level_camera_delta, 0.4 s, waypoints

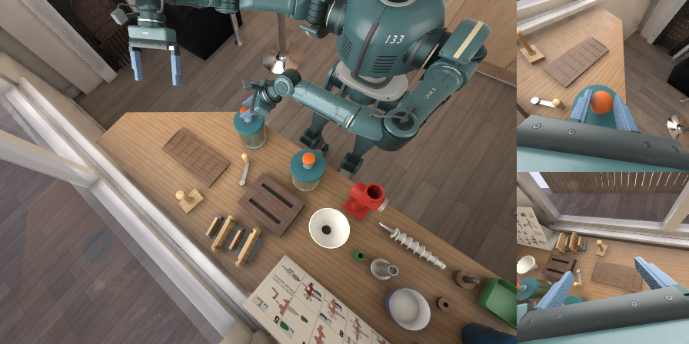R -351 481 471, -18 71 -68, -97 0 26, 110. L -140 678 484, -71 69 13, 18 0 98, 38. Base. Camera 885, -13 93 34, 99 14 0

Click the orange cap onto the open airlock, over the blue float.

R498502499500500500500 L498502499501500500490 B500500500
